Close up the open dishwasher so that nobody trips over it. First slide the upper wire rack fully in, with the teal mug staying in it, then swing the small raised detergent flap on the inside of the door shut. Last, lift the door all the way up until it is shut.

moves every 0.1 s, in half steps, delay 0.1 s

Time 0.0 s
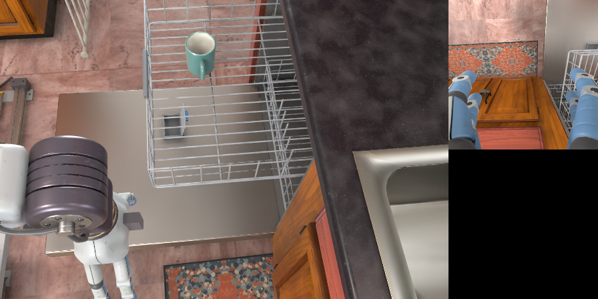C563 R464657290501600500491500600126t518426647i518574647m482574647r482426647e370588280

hold
B500504500
B500515500
B500530500
B500544500
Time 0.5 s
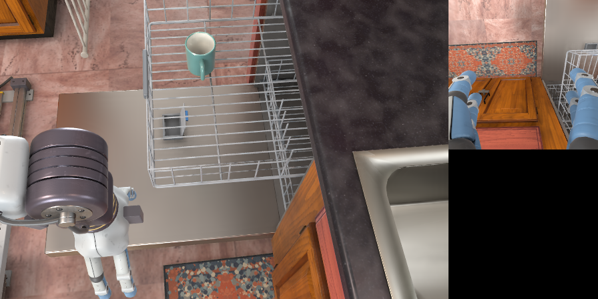C563 R463657294501600500491500600126t518426647i518574647m482574647r482426647e370588282

B500553500
B499558501
B499558501
B500553500
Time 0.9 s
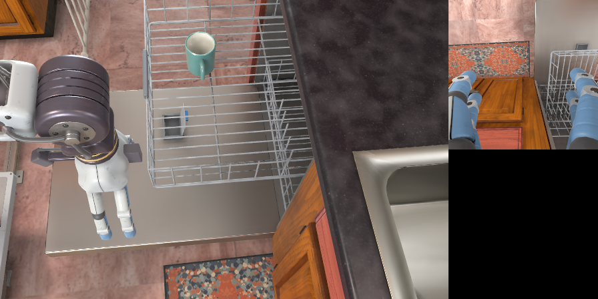C563 R461657318501600500491500600126t518426647i518574647m482574647r482426647e368588304

B500543500
B500531500
B500517500
hold
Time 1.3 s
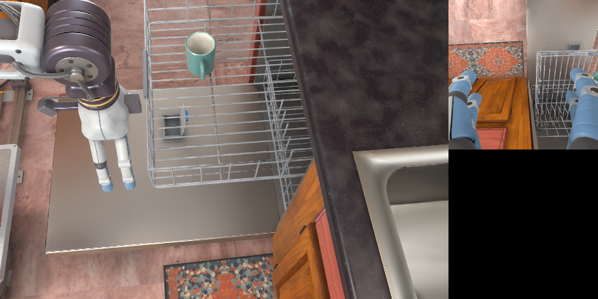C563 R459657335501600500491501600126t518426647i518574647m482574647r482426647e366588324

hold
hold
hold
hold
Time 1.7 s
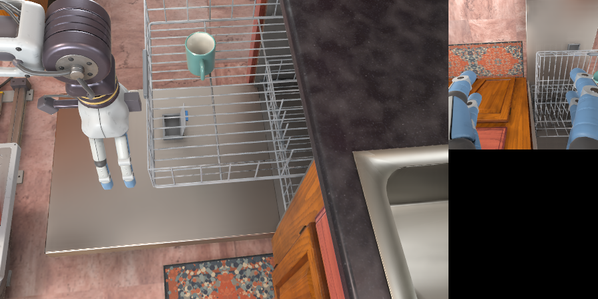C563 R459657335501600500491500600126t518426647i518574647m482574647r482426647e366588325

R500502500
R500510500e500510500
R500526500e500526500
R500538500e500538500
R500538500e498542499
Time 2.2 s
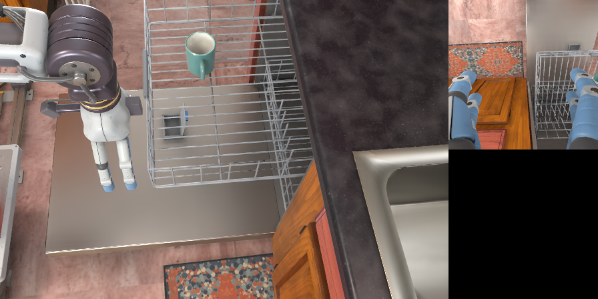C563 R459661335501600500491500600126t518426647i518574647m482574647r482426647e366591325

R500530500e500536500
R500516500e500518500
hold
R500500500
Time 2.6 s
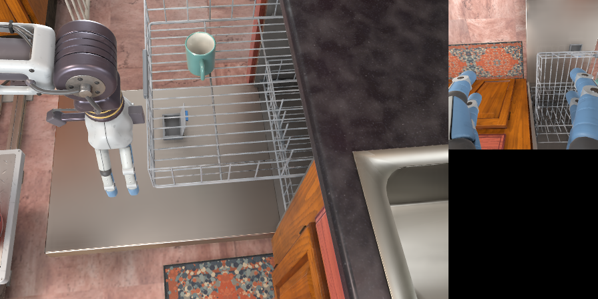C563 R459666335501600500491500600126t518426647i518574647m482574647r482426647e366598325

hold
hold
R483518513491504499500t500503500i500497500m500497500r500503500
R465538528479508500500t500505500i500495500m500495500r500505500
R455552541472510496500
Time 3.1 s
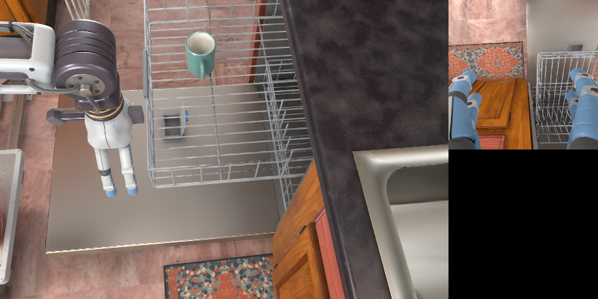C563 R458668336501600497492503600126t518427647i518573647m482573647r482427647e365597325

R455560550469510489500t500504500i500496500m500496500r500504500
R460562558468508484500t500503500i500496500m500496500r500504500
R468560560471504478500t500503500i500496500m500496500r500504500
R476558565476502474500t500503500i500496500m500496500r500504500
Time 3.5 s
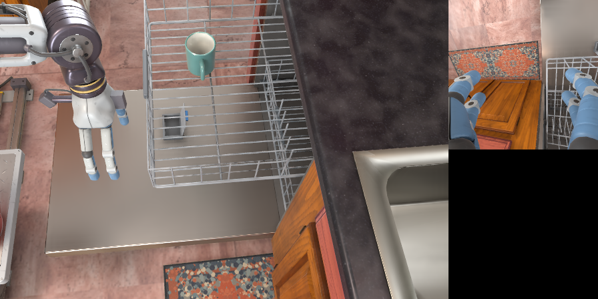C563 R449680346507596475500526597117t518433647i518566647m482566647r482434647e360597327

R482554571480500470500t500503500i500496500m500496500r500504500
R486554575486496469500t500503500i500496500m500496500r500504500
R487556578490492466500t500503500i500496500m500496500r500504500
R483558581495490465500t500503500i500496500m500496500r500504500
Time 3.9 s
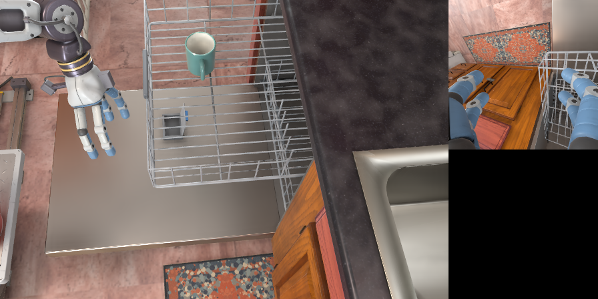C563 R446692361527587460507540591108t518437647i518561647m482561647r482439647e363598332

R480560583501488466500t500503500i500496500m500496500r500504500
R476562585507486467500t500503500i500496500m500496500r500504500
R474562584513486470500t500503500i500496500m500496500r500504500
R474562584517486475500t500503500i500496500m500496500r500504500
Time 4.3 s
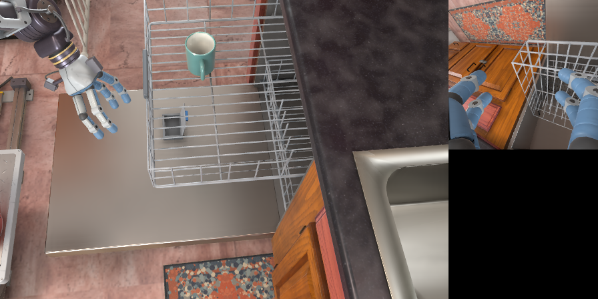C563 R442705380552576462509539592100t518441647i518557647m482557647r482443647e366600343

R476560585520486477500t500504500i500496500m500496500r500504500
R477562584524488482500t500504500i500496500m500496500r500504500
R477562584529488487500t500504500i500496500m500496500r500504500
R474564580530490492500t500503500i500496500m500496500r500504500
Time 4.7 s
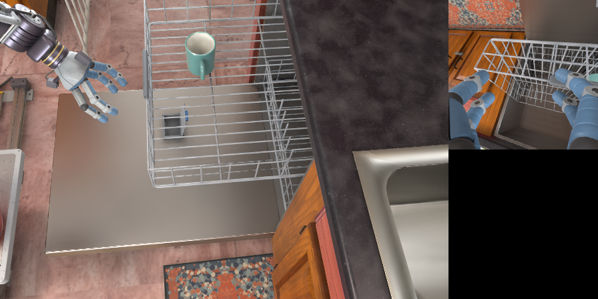C563 R437718399568570479505524597090t518446647i518552647m482552647r482448647e368603357

R479564576530490496500t500503500i500496500m500496500r500504500
R508554562524492498500t500503500i500496500m500496500r500504500
R536538546518496501500t500504500i500496500m500496500r500504500
R549518526511498502500t500504500i500495500m500495500r500505500
